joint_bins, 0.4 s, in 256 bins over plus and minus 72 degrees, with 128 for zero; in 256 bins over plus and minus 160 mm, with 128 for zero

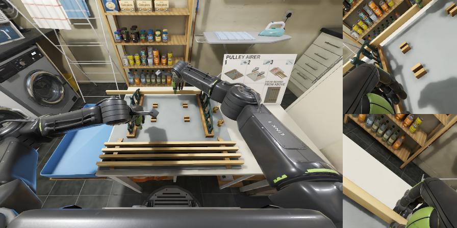R joints 81 3 -84 43 55 -62 46, 690 -23 74, -4 -1 -100, 100 2 -4, 9, tips 15 35 124, 21 59 125, 4 59 125, -13 58 121, -28 56 110. L joints 66 47 -71 134 44 -96 79, 406 142 107, -4 0 -100, -100 -1 4, 18, tips 15 -30 125, 21 -63 125, 4 -63 125, -13 -64 121, -27 -66 109. Torso joints 401. Base. Head 0 50. Camera 101 2 545, 64 0 -77, 0 -100 0

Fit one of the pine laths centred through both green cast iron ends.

128 130 128 130 128 128 128 0 128 128 128 128 128 128 128 128 128 128 128 128 128 128 128 128 128 128 128 128 128 128 49 128 128 128 128 128 128 128 128 128 128 128 128 128 128 128 128 128 128 128 128 128
